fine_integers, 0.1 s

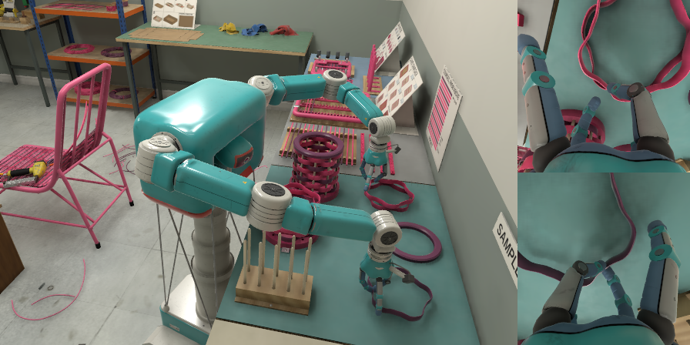R 619 -118 32, 4 1 -100, -90 -43 -4, 0, tips 0 -4 122, 77 0 121, 0 5 122, -77 0 121. L 483 366 68, 1 0 -100, 100 2 1, 18, tips 0 16 123, 95 0 110, 0 -16 123, -93 0 111. Base. Camera 680 -919 880, -39 74 -54, 88 47 2
61884,-11772,3188,-26254,16648,-381,0,0,-437,12189,7717,0,12085,0,466,12183,-7721,0,12082,48320,36553,6759,21916,22470,114,1798,0,1555,12304,9465,0,11000,0,-1583,12314,-9310,0,11130,0,0,0

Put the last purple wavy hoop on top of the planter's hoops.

60790,-11592,6814,-26809,15740,-371,41,0,2173,9902,7571,0,12143,0,-3009,8713,-7575,0,12139,48311,36528,6779,21917,22468,118,1785,0,1564,12304,9698,0,10772,0,-1595,12311,-9682,0,10768,0,0,1
